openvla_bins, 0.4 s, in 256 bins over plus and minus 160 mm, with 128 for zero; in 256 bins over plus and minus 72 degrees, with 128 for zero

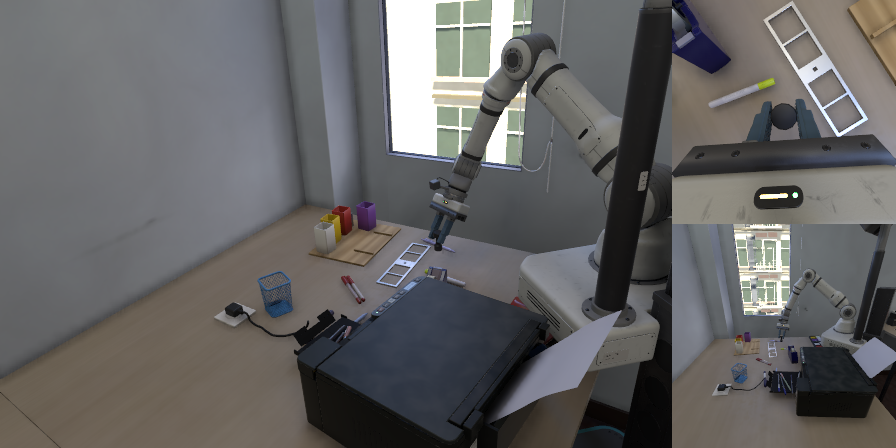R 301 39 1473, -35 92 16, -51 -34 79, 29. Base. Camera 785, -9 -90 -43

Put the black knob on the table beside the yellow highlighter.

135 149 135 127 125 127 58 128 128 128
